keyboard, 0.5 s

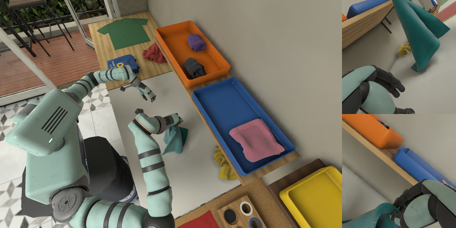R 16 613 315, 12 96 24, 90 -21 38, 1, tips 13 36 102, 18 50 105, 3 50 105. L -125 793 566, 20 96 -18, -90 25 36, 30, tips 12 -18 104, 18 -61 105, 3 -61 105. Base. Camera 1696, 1 86 51, 100 -1 0

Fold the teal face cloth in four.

R> a2 r22 s1 x1 L> f1
